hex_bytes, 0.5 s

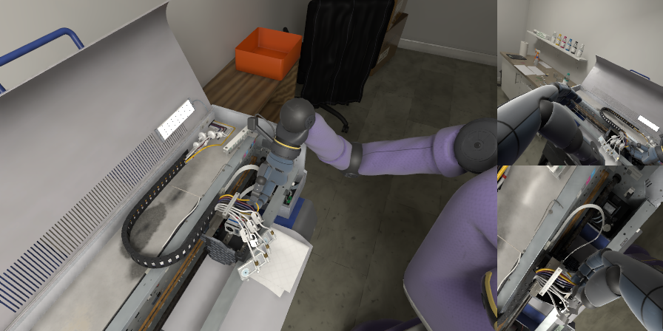R 15 561 440, -49 40 -77, 16 92 37, 0, tips 17 34 104, 26 50 106, 7 50 106. L 238 311 67, -39 46 80, 89 -4 45, 83, tips 17 11 104, 26 -92 107, 7 -92 107. Camera 585, 0 72 70, 100 0 0

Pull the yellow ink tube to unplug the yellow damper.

800800800800800800CC47F771F82D8008A782280086C8118008057FE800800800000800800800800800800800800800
